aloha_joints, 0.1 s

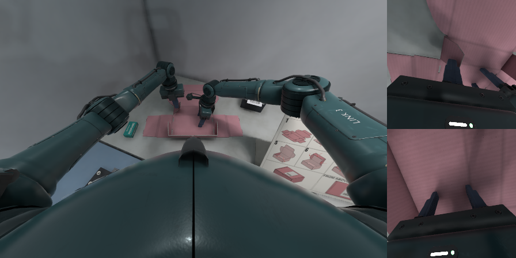R joints 76 11 -109 59 98 -56 -46, 534 -35 16, 0 20 -98, 100 2 0, 66. L joints 62 4 -54 39 53 -84 27, 600 92 58, 0 -11 -99, 2 -99 11, 0. Torso joints 453. Base. Head 0 56. Camera 97 0 569, 56 0 -83, 0 -100 0
[1.081, 0.075, -0.939, 0.678, 0.929, -1.471, 0.476, 0.00, 1.325, 0.198, -1.895, 1.022, 1.712, -0.982, -0.800, 0.60, 0.453, 0.000, 0.000, 0.000, 0.000, 0.977]

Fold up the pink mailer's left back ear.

[1.087, 0.009, -0.935, 0.539, 0.926, -1.396, 0.424, 0.00, 1.293, 0.184, -1.901, 0.986, 1.704, -0.954, -0.816, 0.59, 0.452, 0.000, 0.000, 0.000, 0.001, 0.976]
